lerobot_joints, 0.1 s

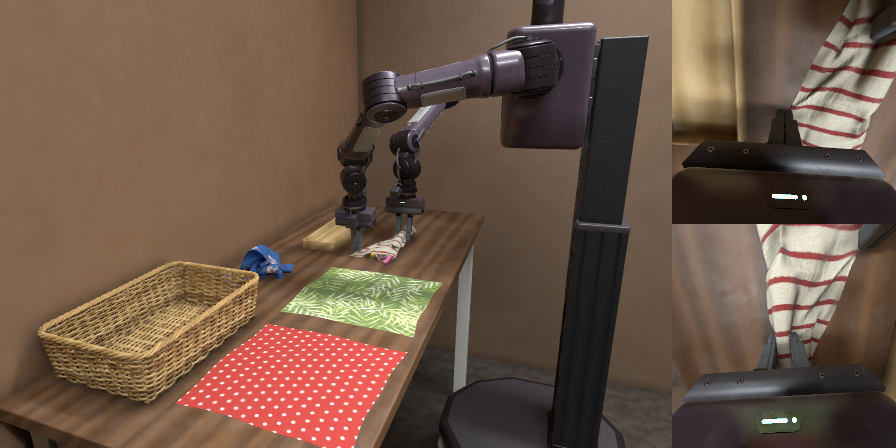R joints 80 24 -116 96 -53 -10 70, 407 -49 21, 0 14 -99, 100 -1 0, 18. L joints 82 16 -120 72 -51 6 59, 514 67 14, 0 -14 -99, -100 0 0, 0. Torso joints 778. Base. Camera 28 1334 489, 38 -88 -29, -92 -39 -3
{"right_j1.pos": 79.6, "right_j2.pos": 23.9, "right_j3.pos": -115.9, "right_j4.pos": 95.8, "right_j5.pos": -53.2, "right_j6.pos": -9.8, "right_j7.pos": 69.7, "right_grip.pos": 16, "left_j1.pos": 82.0, "left_j2.pos": 16.3, "left_j3.pos": -119.6, "left_j4.pos": 72.1, "left_j5.pos": -50.6, "left_j6.pos": 6.1, "left_j7.pos": 58.8, "left_grip.pos": 0, "t1.pos": 778.4, "forward.pos": 0.0, "left.pos": 0.0, "turn_left.pos": 0.0}

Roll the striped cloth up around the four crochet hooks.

{"right_j1.pos": 79.5, "right_j2.pos": 24.0, "right_j3.pos": -115.9, "right_j4.pos": 96.0, "right_j5.pos": -53.3, "right_j6.pos": -9.9, "right_j7.pos": 69.8, "right_grip.pos": 15, "left_j1.pos": 81.8, "left_j2.pos": 16.2, "left_j3.pos": -119.7, "left_j4.pos": 71.7, "left_j5.pos": -50.4, "left_j6.pos": 6.2, "left_j7.pos": 58.6, "left_grip.pos": 5, "t1.pos": 778.3, "forward.pos": -0.1, "left.pos": 0.1, "turn_left.pos": 0.0}
